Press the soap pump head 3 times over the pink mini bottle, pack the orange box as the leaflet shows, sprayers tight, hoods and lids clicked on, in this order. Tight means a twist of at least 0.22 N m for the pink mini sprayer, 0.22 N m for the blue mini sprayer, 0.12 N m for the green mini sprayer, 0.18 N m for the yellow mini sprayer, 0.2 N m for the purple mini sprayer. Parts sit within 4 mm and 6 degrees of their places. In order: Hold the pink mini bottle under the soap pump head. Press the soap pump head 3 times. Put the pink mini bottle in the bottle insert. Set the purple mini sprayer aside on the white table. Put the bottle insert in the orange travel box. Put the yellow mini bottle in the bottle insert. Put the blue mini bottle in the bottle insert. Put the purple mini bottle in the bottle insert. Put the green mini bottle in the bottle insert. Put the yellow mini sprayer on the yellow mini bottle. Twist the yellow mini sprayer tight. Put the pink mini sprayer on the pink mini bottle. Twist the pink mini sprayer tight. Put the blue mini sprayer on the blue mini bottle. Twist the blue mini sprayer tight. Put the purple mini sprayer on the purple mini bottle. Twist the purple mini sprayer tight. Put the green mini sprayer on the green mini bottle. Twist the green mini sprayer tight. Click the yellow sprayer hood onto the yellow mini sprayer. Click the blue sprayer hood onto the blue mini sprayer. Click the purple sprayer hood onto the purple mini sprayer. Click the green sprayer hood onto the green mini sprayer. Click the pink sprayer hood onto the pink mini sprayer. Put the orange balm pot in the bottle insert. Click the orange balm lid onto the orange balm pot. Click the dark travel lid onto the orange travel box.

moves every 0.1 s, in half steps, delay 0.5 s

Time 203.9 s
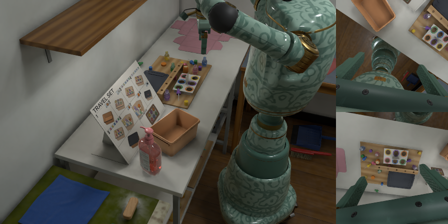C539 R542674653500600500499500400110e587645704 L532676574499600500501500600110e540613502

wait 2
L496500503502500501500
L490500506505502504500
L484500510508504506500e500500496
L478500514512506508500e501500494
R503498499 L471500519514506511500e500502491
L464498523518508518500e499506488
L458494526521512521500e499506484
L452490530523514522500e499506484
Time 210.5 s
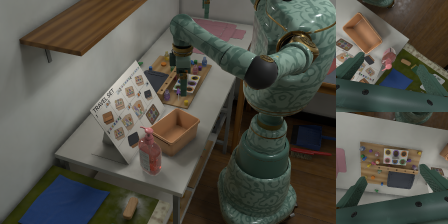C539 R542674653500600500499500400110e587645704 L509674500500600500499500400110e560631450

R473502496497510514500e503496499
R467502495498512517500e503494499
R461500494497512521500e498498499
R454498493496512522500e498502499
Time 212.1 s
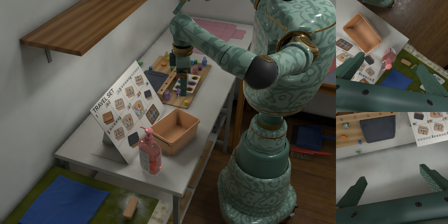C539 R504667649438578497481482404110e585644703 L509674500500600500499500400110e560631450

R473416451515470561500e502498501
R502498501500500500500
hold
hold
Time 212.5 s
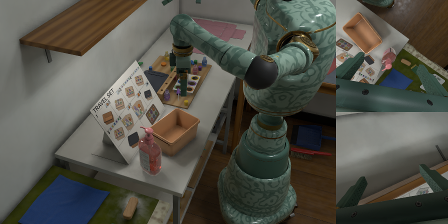C539 R488651644410542490501480402110e584645703 L509674500500600500499500400110e560631450

hold
hold
R501500498
R501506498
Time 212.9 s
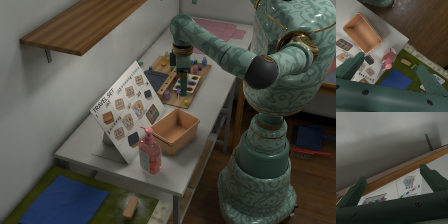C539 R486647642407534487507482402110e584645703 L509674500500600500499500400110e560631450

R500516500
R500532500
R503544499
R503548499
R500548500
R500536500
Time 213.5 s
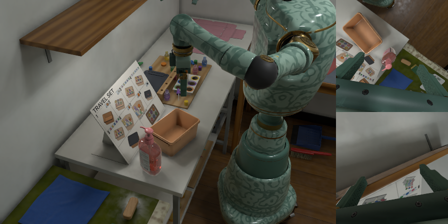C539 R486648642407534487507483402110e584645703 L508674500500600500499500400110e560631450

R502522501
R502510501
hold
hold
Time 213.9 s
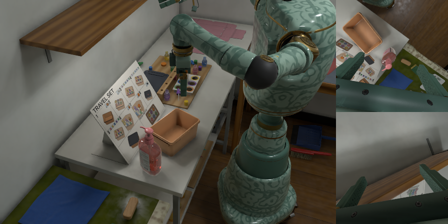C539 R486659642407534487507483402110e585649703 L509674500500600500499500400110e560631450

hold
R500502500 L500502500
R500510500e498518499 L500510500e498514499
R500522500e496536500 L500522500e496528498
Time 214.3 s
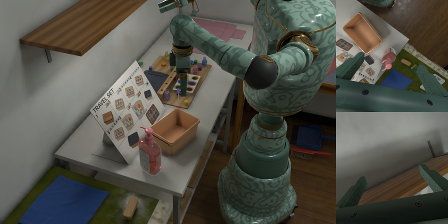C539 R486662642407534487507483402110e585650703 L509674500500600500499500400110e560631450

R500534500e496550500 L500534500e495540497
R498542499e496554500 L500542500e493546496
R500550500e497552501 L500548500e494548495
R500546500500500500500e497548501 L500544500e493546496
R500536500e497542501 L500538500e495540497
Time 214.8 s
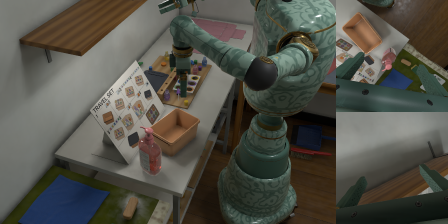C539 R486664642407534487507483402110e585651703 L509676500500600500499500400110e560632450

R500532500e497538501 L500534500e495536497
R502528501e496536503 L501530498e495534497
R500534500e495542502 L501534498e495540497
R500542500e495550502 L502542501e493548496
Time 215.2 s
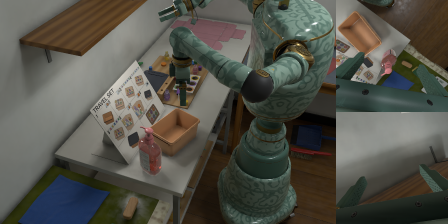C539 R486675642407534487507483402110e584665704 L508687500500600500499500400110e558644449

R500546500e495550502 L500544500e491550496
R500546500e495550502 L500544500e491550496
R500544500e495548502 L500544500501500498500e491550496
R502542501e495548502 L500544500e491550496
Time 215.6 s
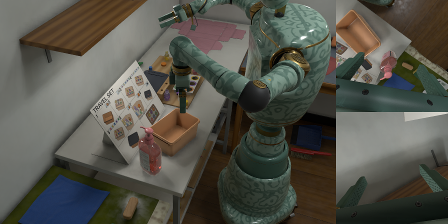C539 R486681642407534487507483402110e584671704 L508693500500600500499500400110e558650448

R503544499e495548502 L502544501e491550496
R501544498e495548502 L502544501e492552494
R500540500e495544502 L503540499e492548494
R502538501e496544503 L503538499e492548494
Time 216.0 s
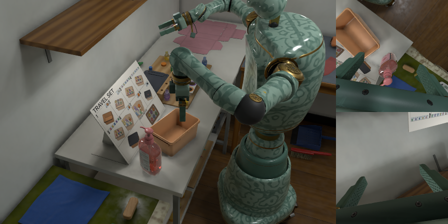C539 R485692642407534487507482402110e583682704 L508703500501600500499500400110e556661447

R502534501e495544502 L502534501499500502500e489550495
R503528499e495542502 L502528501e489546495
R503516499e497528501 L503516499e495528497
Re501512503 Le497512496
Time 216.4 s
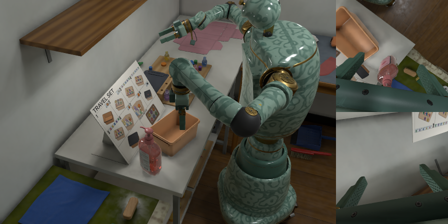C539 R485702642407534487507482402110e582692705 L508713500501600500499500400110e554672446

R504498500
hold
hold
hold
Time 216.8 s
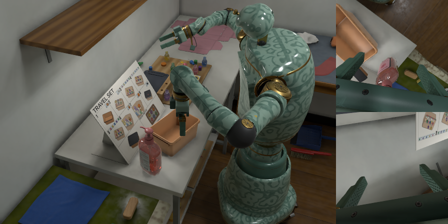C539 R486709642407534487507482402110e581702706 L508720500500600500499500400110e552683445

R506508505494502495500
R514516513486502489500
R526526524474506481500 L502502501
R537538534461510470500 L502500501500500500460
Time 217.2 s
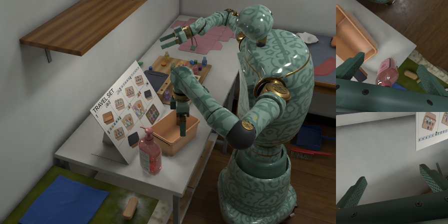C539 R486709642407534487507482402110e581703706 L508720500500600500499500400110e552684444

R546548542452512461500 L502500501500500500460
R552554548446516456490 L502500501500500500460
R553556550448522452500 L502500501499500502460
R555556551451524450480 L500500500499500502460
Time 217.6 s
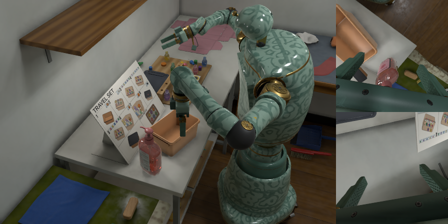C539 R489712645409540485503471404110e587699707 L508721500500600500499500400110e552684444

R555556551452528448500 L501500498500500500470
R555556551455530447490
R557556552460532445500
R557554552465534445491
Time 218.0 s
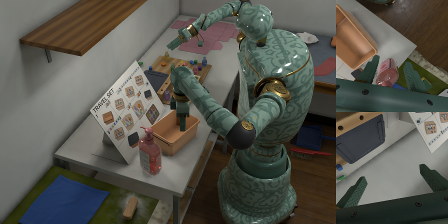C539 R500724655423559476477440424100e604684706 L509721500500600500499500400030e552684444

R557556552468536442500
R557556552471538441490 L500500500
R560554551475540441500e484496501
R560552551480540441490
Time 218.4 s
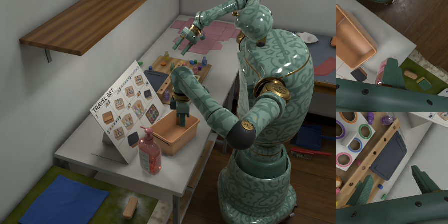C539 R510734665440574469443433452080e610677703 L509721500500600500499500400000e552684444

R553548546484536446500
R543540539490530453480
R533528529494522466500
R523518518497514479500
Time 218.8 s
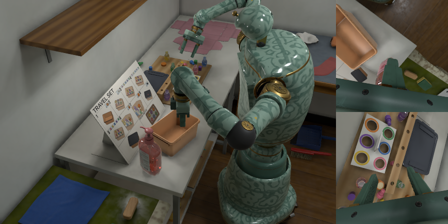C539 R524748678467587462408462493061e610673702 L509721500500600500499500400000e552684444

R512508508
hold
R500500500501500498500
hold
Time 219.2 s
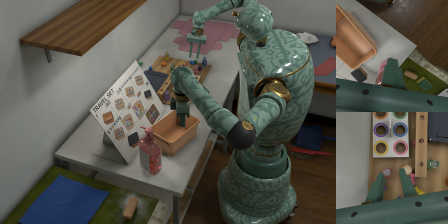C539 R533756686487590459402493516031e606673703 L509721500500600500499500400000e552684444

hold
R504504497
R504510495
R504518493
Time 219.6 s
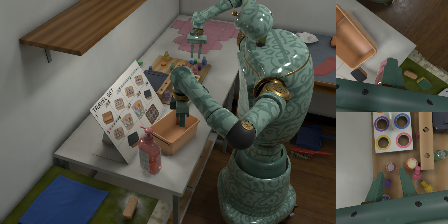C539 R535757687491591459402500521031e604673703 L509721500500600500499500400000e552684444

R503526490
R502532487
R500532487
R500526487
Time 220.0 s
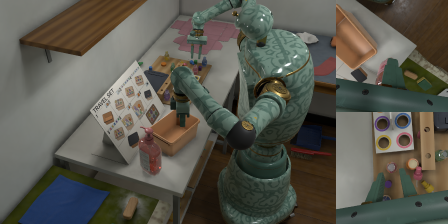C539 R536758687491591459402500521031e604674703 L509721500500600500499500400000e552684444

R500518491
R501512494
R500508496
hold
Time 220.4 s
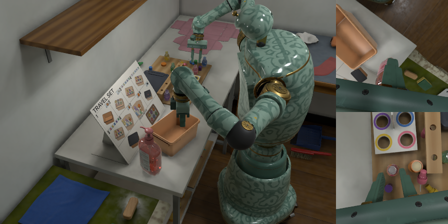C539 R536765684492591459402500521031e602677704 L509721500500600500499500400000e552684444

hold
R502498501500500500469
hold
hold
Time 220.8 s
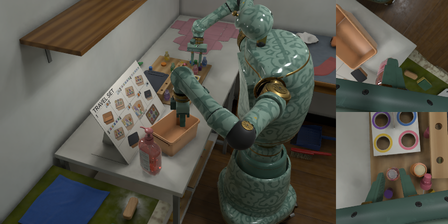C539 R536768683492591459402500521031e601678705 L509721500500600500499500400000e552684444

R500500500
hold
hold
R500490500
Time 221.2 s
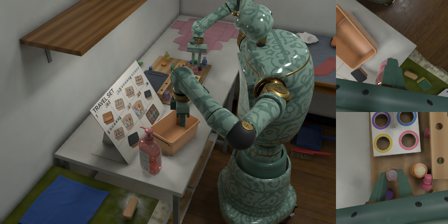C539 R536768683492591459402500521016e601678705 L509721500500600500499500400000e552684444

R503478499
R507464499
R516456499
R538462500
R558476499
R569496500
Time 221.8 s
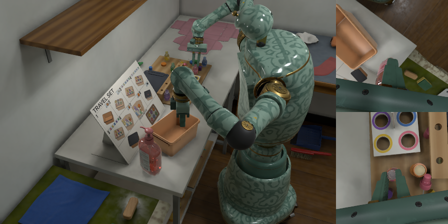C539 R536767683492591459402500521016e601678705 L509721500500600500499500400000e552684444

R569510500
R554512499500500500500e535490488
R536506500500500500500
R518502500
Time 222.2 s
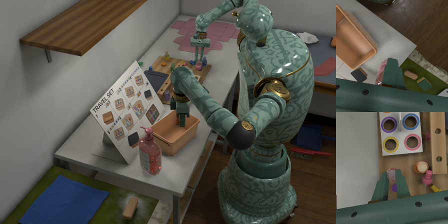C539 R543759683491591459402500521016e608668700 L509721500500600500499500400000e552684444

hold
hold
hold
hold
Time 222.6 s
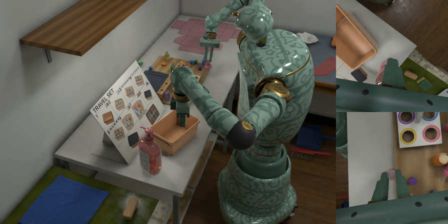C539 R554760683491591459402499521016e615665698 L509721500500600500499500400000e552684444

B501506499
B503516497
B506526494
B508536492
B510545490
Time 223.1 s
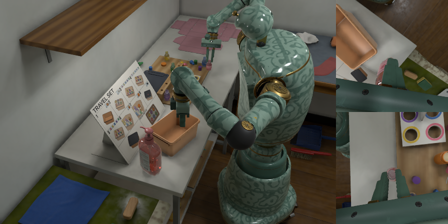C539 R556761683491591459402500521016e616665697 L509721500500600500499500400000e552684444

B512552489
B513558488
B514562487
B514565486
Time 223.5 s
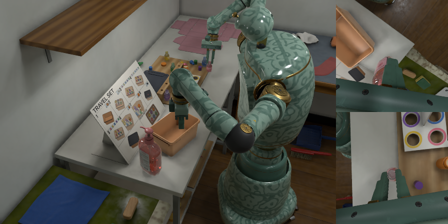C539 R555761675491591459402500522016e616665686 L506721493500600500498500400000e548684435

B514564486
B514561487
B513557488
B511551489
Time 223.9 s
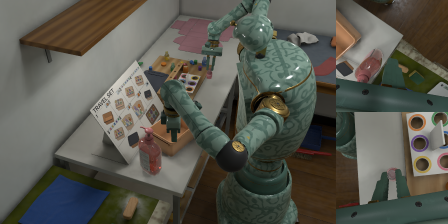C539 R553761654489591459403500526016e614665662 L498721473500600500494500400000e537684413

B509543491
B508535493
B506525495
B503513497
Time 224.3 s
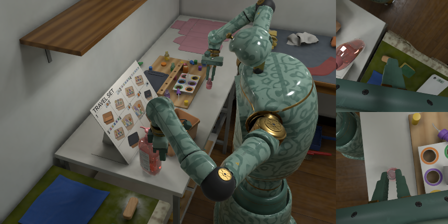C539 R551761632488591460404500529016e612665641 L489721453500600500491500400000e527684395

hold
hold
hold
hold
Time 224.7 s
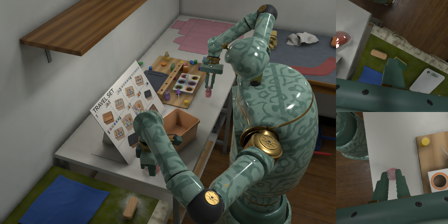C539 R548761614487591460405500532016e610665622 L481721438500600500488500401000e518684378

hold
Re514518503
Re530536503
Re534544503
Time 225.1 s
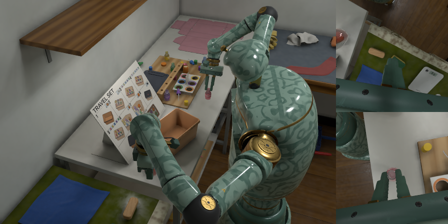C539 R548761612486591460405500532016e609665619 L479721436500600500487500401000e516684375

Re534546503
Re530546503
R502500501e526548502
Re524548501
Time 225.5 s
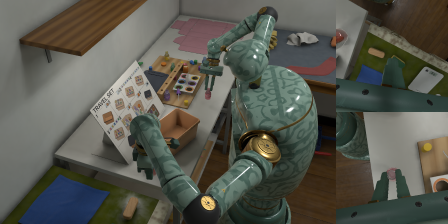C539 R547761612486591460405500532016e611666619 L479721436500600500487500401000e516684375

Re522548500
Re521550499
Re517552497
Re515552496
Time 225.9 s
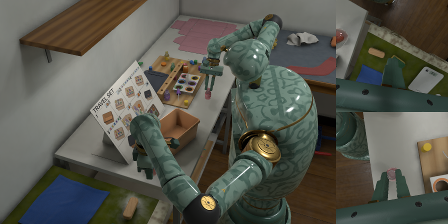C539 R547761612486591460405500532016e619679620 L479721436500600500488500401000e516684375

Re513552495
Re512554495
R503494499 L500500504503496499500
R501484498e504514497 L498500513508492497500
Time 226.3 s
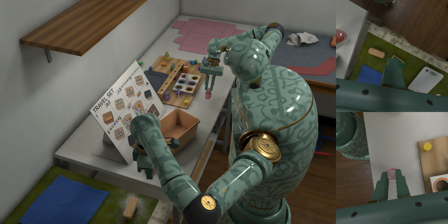C539 R547761612486591460405500532016e622687620 L479721436500600500488500401000e516684375

R500466500500498500500 L499500524515484492500
R500448500502496501500 L499498539523474489500
R496440494504492502500 L496498554530466484500
R487438485505486503500e489488508 L494498562537460478500
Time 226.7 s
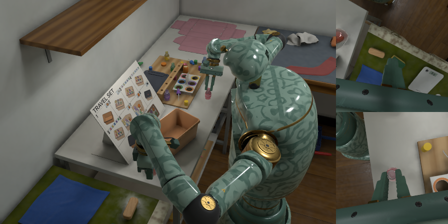C539 R547761612486591460405500532016e625699619 L479721436500600500488500401000e516684376

R473446469506482505500 L494498566539458475500
R458462453508478506500 L494498568538458472500
R447478441511476505500 L494496568536460467500
R438488432511476505500 L494494568536460462500
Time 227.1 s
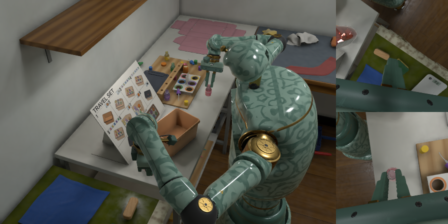C539 R547754612487591461405499531016e626698618 L479721441505599511500511401000e514687376

R434494426510476507500e406506537 L493494565535462459500
R434494426510476507500 L493492565535466459500
R434492426510476507500 L494492566534468457500
R432494425510474507500 L493492565533470451500
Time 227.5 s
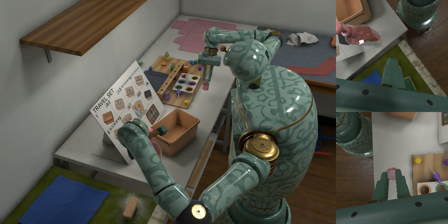C539 R542742606488593465402495519016e621696622 L478720455515590541534534412000e511696378

R432494425509474504500 L492490563532474449500
R432494425509476504500 L494490564532478449500
R431492426509476504500e372492484 L493490559530482452500
R432492425509474504500 L493490550526486455500
